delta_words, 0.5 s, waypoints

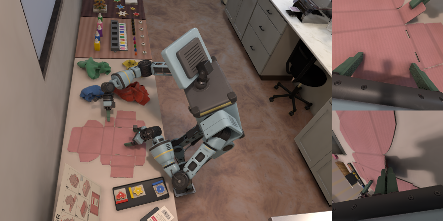R -194 1347 1051, 11 71 -70, -3 70 71, 2. L -40 1364 935, -64 72 26, 38 0 92, 110. Base. Camera 1382, 10 75 65, 99 -13 0

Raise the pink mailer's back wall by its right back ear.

R right 4 up 3 away 2 tipnear 2 ccw 4 tipleft 9 close 2 L down 16 tipnear 1 tipright 2 open 1 B500500500
